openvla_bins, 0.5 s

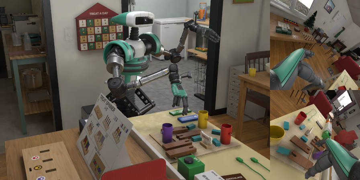R 239 103 1684, -15 95 26, 39 30 -87, 96, tips 15 -12 123, 24 105 124, 6 106 125, -10 40 66, -21 39 59. L 520 -364 2138, 9 64 -76, -98 -7 -17, 96, tips 15 12 123, 21 -106 124, 4 -106 125, -13 -107 122, -28 -104 102. Base. Camera 1592, -1 -95 -32

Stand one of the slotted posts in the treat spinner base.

129 168 146 113 117 163 201 128 137 128 128 120 129 128 120 128 128 128 128 128 128 128 128 128 128 128 128 128 255 128 128 128 128 128 128 128 128 128 128 128 128 128 128 128 128 128 128
